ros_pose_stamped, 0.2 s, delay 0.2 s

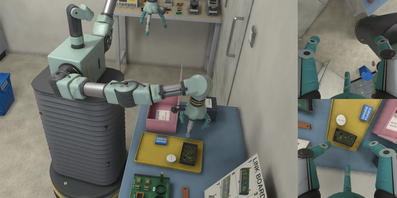R 651 -221 178, -4 5 -100, 9 99 5, 90, tips 0 -54 147, 45 26 147, -46 27 147. L 307 334 351, 0 0 -100, 0 -100 0, 142, tips 0 82 147, 71 -41 147, -71 -41 147. Base. Camera 709 -1159 1055, -20 76 -62, 96 28 3
right_pose: {position: {x: 0.6510, y: -0.2213, z: 0.1785}, orientation: {x: -0.047, y: -0.998, z: -0.026, w: 0.020}}
right_gripper: {position: 0.0903}
right_thumb: {thumb_x: 0.0000, thumb_y: -0.0536, thumb_z: 0.1465}
right_index: {index_x: 0.0455, index_y: 0.0264, index_z: 0.1468}
right_middle: {middle_x: -0.0460, middle_y: 0.0268, middle_z: 0.1467}
left_pose: {position: {x: 0.3074, y: 0.3339, z: 0.3511}, orientation: {x: 1.000, y: 0.000, z: -0.001, w: 0.001}}
left_gripper: {position: 0.1421}
left_thumb: {thumb_x: 0.0000, thumb_y: 0.0820, thumb_z: 0.1466}
left_index: {index_x: 0.0711, index_y: -0.0411, index_z: 0.1465}
left_middle: {middle_x: -0.0711, middle_y: -0.0410, middle_z: 0.1465}
base: {forward: 0.0000, left: 0.0000, turn_left: 0.000}

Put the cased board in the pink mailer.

right_pose: {position: {x: 0.6585, y: -0.2370, z: 0.0774}, orientation: {x: 0.018, y: -1.000, z: -0.003, w: 0.002}}
right_gripper: {position: 0.0909}
right_thumb: {thumb_x: 0.0000, thumb_y: -0.0534, thumb_z: 0.1465}
right_index: {index_x: 0.0457, index_y: 0.0265, index_z: 0.1462}
right_middle: {middle_x: -0.0460, middle_y: 0.0267, middle_z: 0.1467}
left_pose: {position: {x: 0.3073, y: 0.3320, z: 0.3517}, orientation: {x: 1.000, y: 0.000, z: 0.000, w: 0.000}}
base: {forward: 0.0000, left: -0.0001, turn_left: 0.000}
